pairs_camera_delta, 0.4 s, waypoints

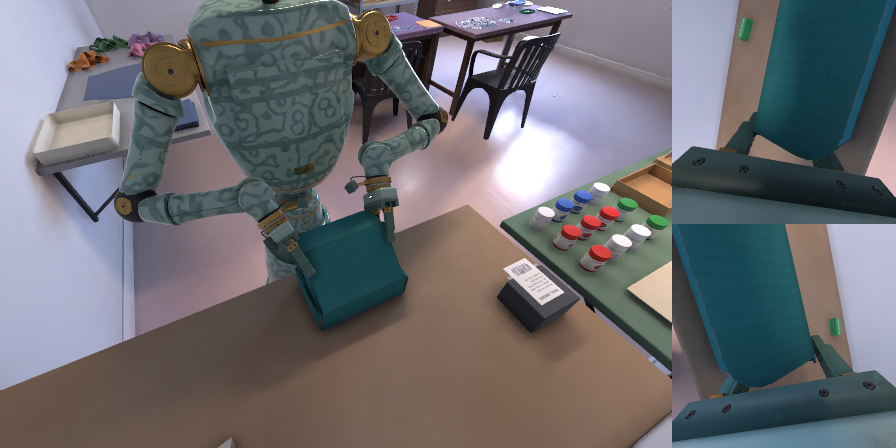R -71 107 727, 56 82 11, 26 -5 -97, 74. L 123 34 789, 11 99 -3, -29 6 95, 62. Base. Camera 723, -2 -69 -72

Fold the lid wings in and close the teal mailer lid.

R: position x=-17 y=-1 z=-22 rotation rx=+0.1 ry=-0.6 rz=+0.5 | L: position x=-1 y=+1 z=+3 rotation rx=+1.2 ry=+1.0 rz=+0.4 grip=-9 | base forward=+0 left=+0 turn_left=-0.1
